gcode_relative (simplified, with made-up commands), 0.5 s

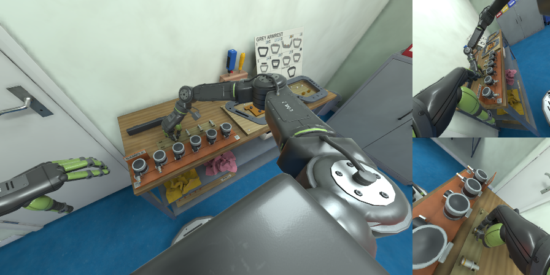R 516 -110 25, -2 0 -100, 1 100 0, 1, tips 15 35 125, 16 57 126, 6 44 74, -10 40 66, -22 39 59. L 335 171 196, 10 -29 -95, -33 89 -31, 96, tips 15 12 123, 21 -106 124, 4 -106 125, -13 -107 122, -28 -104 102. Base. Head -30 52. Camera 87 -36 552, 53 -31 -79, -50 -87 0

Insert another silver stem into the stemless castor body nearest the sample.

T1 G91 G1 X-2.9 Y1.0 Z37.8 A0.0 B0.0 C0.0 S0.6
T1 M100 (thumb) 0.0 6.9 -2.0
T1 M100 (index) 0.2 -5.6 -2.3
T1 M100 (middle) -0.4 0.5 -4.7
T1 M100 (ring) 0.1 -0.2 -5.1
T1 M100 (little) 1.3 1.1 -4.3
